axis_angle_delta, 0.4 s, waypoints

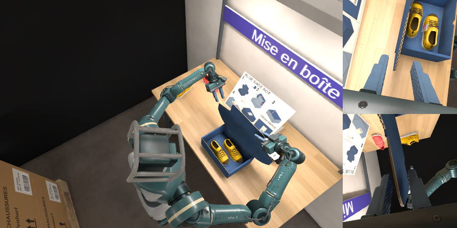R 576 -97 350, -1 87 -49, -100 -1 0, 25. L 570 229 311, 3 -58 -81, -100 -3 -1, 34. Base. Camera 27 -309 1352, 19 49 -85, 86 -50 -10

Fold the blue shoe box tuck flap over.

right position: 0.0 0.0 0.0; gripper: 0.0
base: 0.0 0.0 0.0
